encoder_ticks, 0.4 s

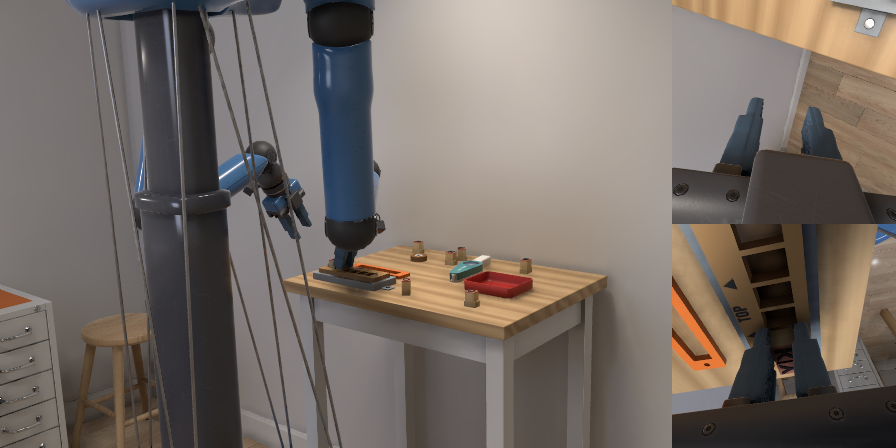R joints -36 1 106 15 -96 -50, 369 66 45, 0 31 -95, -100 1 1, 20. L joints 3 -25 135 1 -79 -93, 389 227 105, 53 1 -85, -85 1 -53, 37. Torso joints 698. Base. Camera -938 -1135 475, 72 67 -19, 68 -74 -4
1636,2061,3251,2215,957,1474,20,2078,1765,3589,2056,1151,993,37,698,0,0,2048

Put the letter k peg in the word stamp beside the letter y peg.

1637,2060,3250,2216,960,1472,37,2078,1765,3589,2056,1151,993,37,698,0,0,2048
